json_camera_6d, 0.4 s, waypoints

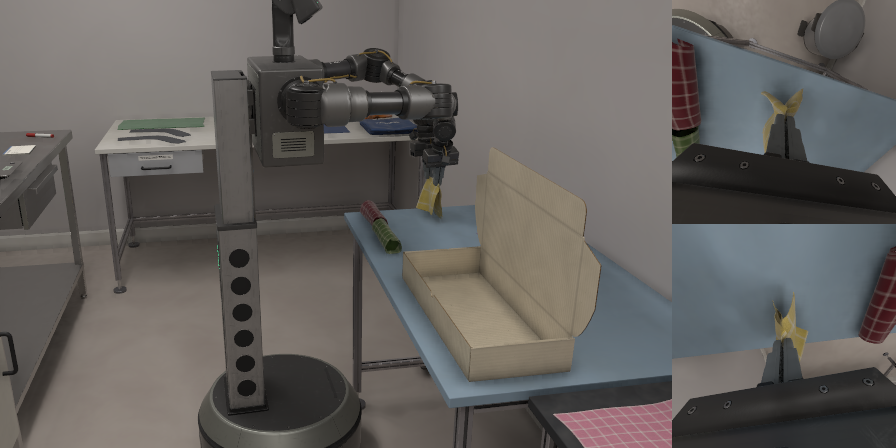R 344 -144 2278, -2 81 59, -97 13 -21, 2. L 324 -172 2356, 7 97 25, 97 -13 21, 2. Base. Camera 776, -1 -94 -34
{"right": {"position": [0.344, -0.144, 2.278], "rotation": [0.245, 0.577, -0.779, -0.969, 0.129, -0.210], "gripper": 0.002}, "left": {"position": [0.324, -0.172, 2.356], "rotation": [-0.234, -0.223, 0.946, 0.969, -0.128, 0.210], "gripper": 0.002}, "base": [0.000, 0.000, 0.000]}

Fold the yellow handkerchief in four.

{"right": {"position": [0.343, -0.149, 2.288], "rotation": [0.171, 0.591, -0.788, -0.985, 0.109, -0.132], "gripper": 0.003}, "left": {"position": [0.329, -0.178, 2.367], "rotation": [-0.157, -0.236, 0.959, 0.985, -0.106, 0.135], "gripper": 0.003}, "base": [0.000, 0.000, 0.000]}
